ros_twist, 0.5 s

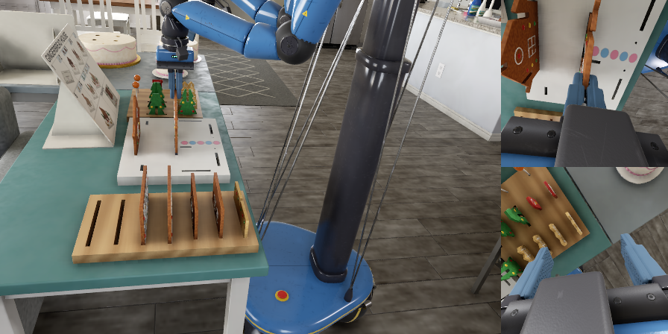R 414 -449 253, 28 -20 -94, -32 -94 10, 94. L 455 14 181, -1 0 -100, -100 -9 1, 7. Base. Camera 378 1033 549, -13 -86 -50, -99 10 9

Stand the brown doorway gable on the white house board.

right_twist: {linear: {x: 0.000, y: 0.000, z: 0.000}, angular: {x: 0.00, y: 0.00, z: 0.00}}
right_gripper: {position: 0.094}
left_twist: {linear: {x: -0.001, y: 0.000, z: -0.014}, angular: {x: 0.00, y: 0.00, z: 0.00}}
left_gripper: {position: 0.008}
cmd_vel: {linear: {x: 0.000, y: 0.000}, angular: {z: 0.000}}
